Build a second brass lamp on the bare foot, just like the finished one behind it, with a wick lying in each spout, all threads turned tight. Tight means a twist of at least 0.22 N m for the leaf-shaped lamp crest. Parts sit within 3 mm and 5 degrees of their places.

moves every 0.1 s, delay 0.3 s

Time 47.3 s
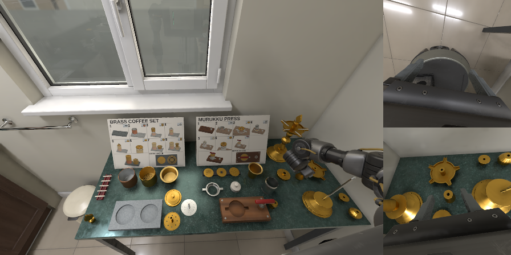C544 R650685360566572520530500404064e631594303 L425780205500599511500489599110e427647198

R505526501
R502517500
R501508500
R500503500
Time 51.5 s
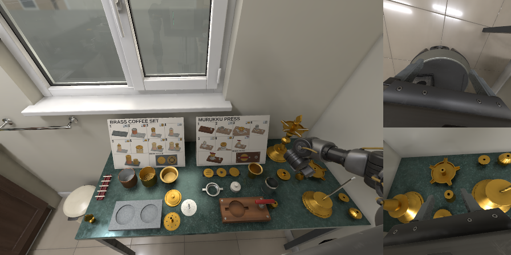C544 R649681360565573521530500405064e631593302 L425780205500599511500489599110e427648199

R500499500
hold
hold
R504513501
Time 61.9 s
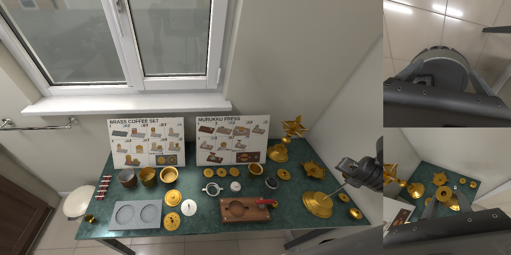C544 R648634326553573543564500423041e656553263 L425780205500599511500489599110e426647198

R523500501501499500500
R527500500
R521501499
R512504500
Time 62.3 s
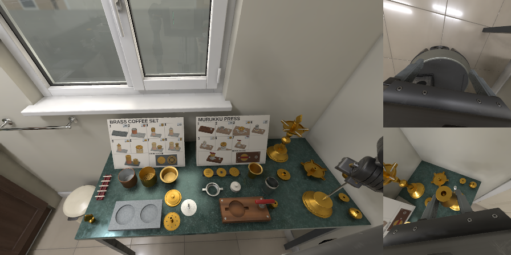C544 R652634326553573543563499423041e657551258 L426780205500599511500489599110e427647197

R505508501
R501515501
R500523500
R499536499
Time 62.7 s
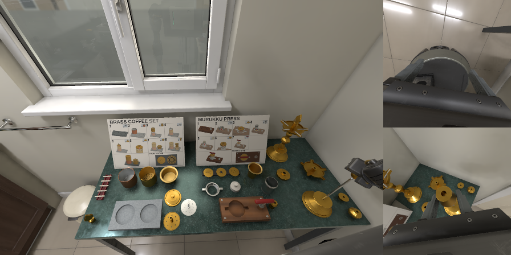C544 R659636327552573544564501423041e656550253 L425780205500599511500489599110e426647198

R499547499
R499554499
R500555499
R500554499
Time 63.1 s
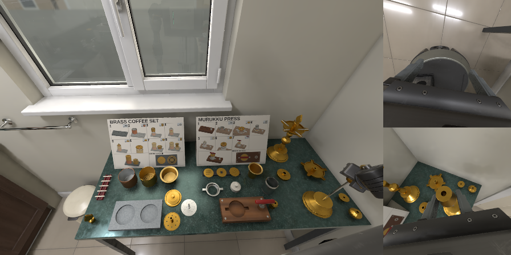C544 R659645327552573544564500423041e657552257 L425780205500599511500489599110e427647198

R499554498
R499547498
R499541498e487528528
R500530499
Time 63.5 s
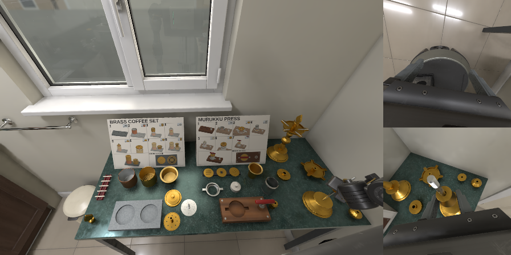C544 R659668327552573544564500423041e654561270 L425780205500599511500489599110e427647197

R500521499
R499512498
R499505498
R500501499
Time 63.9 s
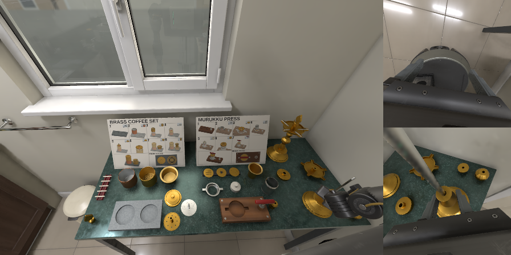C544 R659685326552573545564500424041e649572282 L425780205500599511500489599110e427647198

hold
hold
R500501499500500500527
hold
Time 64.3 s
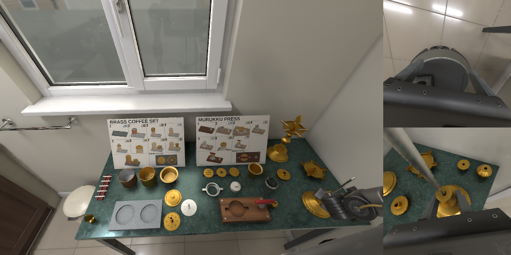C544 R659689327552573544564500424041e648575284 L425780205500599511500489599110e427648198

hold
hold
hold
hold
R498498499
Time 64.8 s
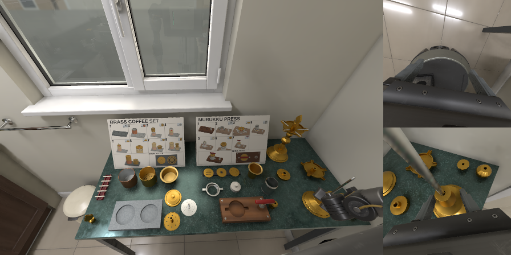C544 R659689326553573544564500424067e648576284 L425780205500599511500489599110e427648199

R489493491
R479486482
R474473475
R476460473
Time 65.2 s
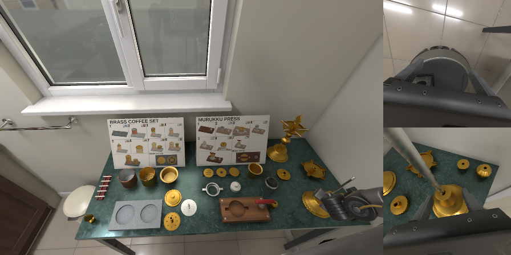C544 R659689326553573544564500423068e648575284 L425780205500599511500489599110e427647198

R483447475501500499500
R494443478
R518456481501500499500
R542476484501500499500
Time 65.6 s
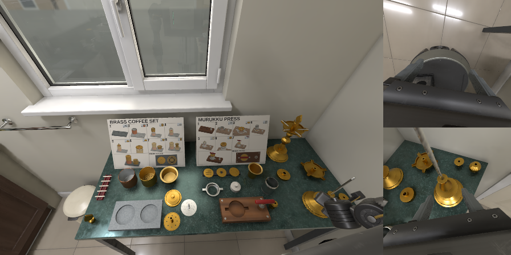C544 R649676316552573544564500423068e652569277 L425780205500599511500489599110e427648198

R560493489501500499500
R564505496501500499500
R557523501
R548537504501500499500
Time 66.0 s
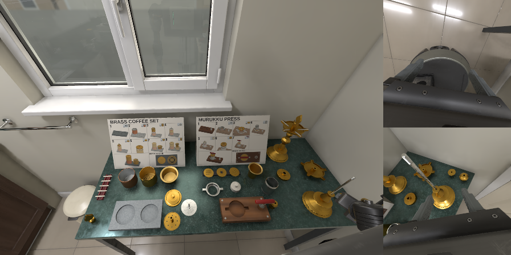C544 R659661309554571545564500423068e657555262 L426780205500599511500489599110e427648199

R538543505
R532540505
R524532503500500499500
R518524502
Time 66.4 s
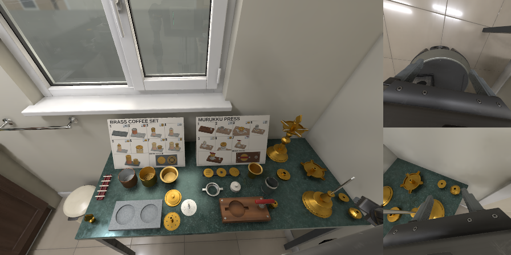C544 R681672309554570546564501423068e656557264 L425780205500599511500489599110e427648199

R511515500
R506508500e498510502
R502504500
hold
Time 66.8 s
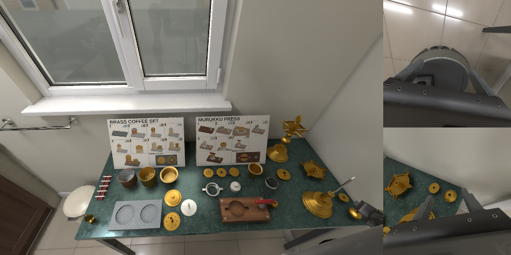C544 R690684310555570547565500424068e653569273 L425780205500599511500489599110e427647198

hold
R500499500
hold
hold
hold
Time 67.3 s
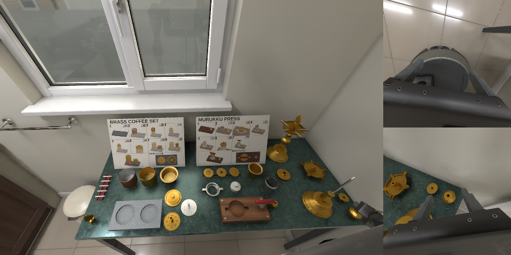C544 R691685310555570546564500423068e652572274 L425780205500599511500489599110e427647198

R502510503
R505521506
R506530508
R507531508
R506529507
R505524505
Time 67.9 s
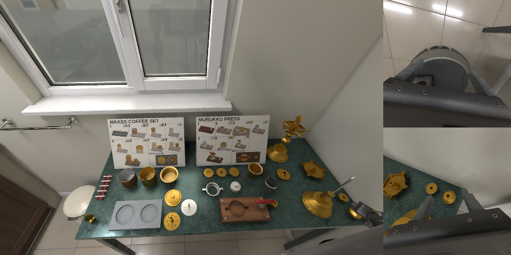C544 R693689311555570546565500424068e651576276 L425780205500599511500489599110e427647198

R502518502
R501512501
R500506500
hold
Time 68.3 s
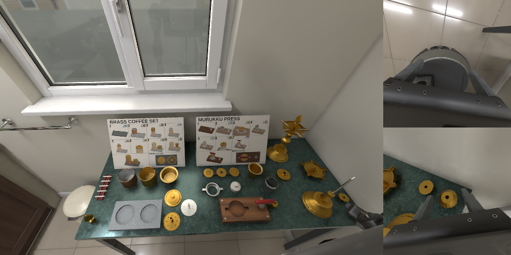C544 R695701314555570546565500424068e645589280 L425780205500599511500489599110e427647198

hold
hold
R500500499500501500460
R500500500500501500460
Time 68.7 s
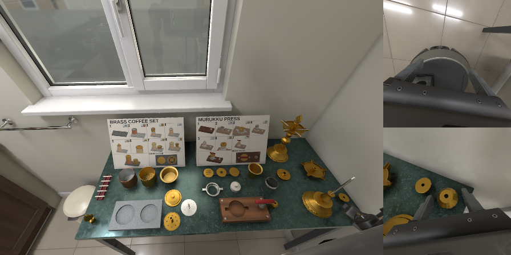C544 R695704314555570546564500423068e644593280 L425780205500599511500489599110e427647198

R500500500500500500460
R500500500500500500460
R500500500500500500460
R500500500500500500490
R498492499500500500490
